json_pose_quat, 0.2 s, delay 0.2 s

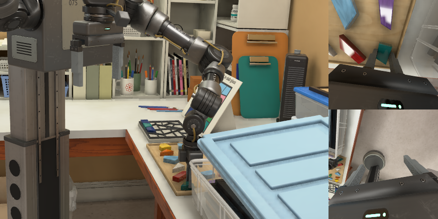R 512 -348 468, 0 0 -100, 0 -100 0, 110. L 437 185 29, 0 0 -100, 70 -71 0, 33. Base. Camera 1233 -1108 673, -56 79 -25, 81 59 5
{"right": {"position": [0.512, -0.348, 0.468], "rotation": [0.000, -1.000, 0.000, 0.000], "gripper": 0.110}, "left": {"position": [0.437, 0.185, 0.029], "rotation": [0.001, 0.925, 0.380, -0.001], "gripper": 0.033}, "base": [0.000, 0.000, 0.000]}

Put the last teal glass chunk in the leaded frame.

{"left": {"position": [0.437, 0.185, 0.053], "gripper": 0.000}}
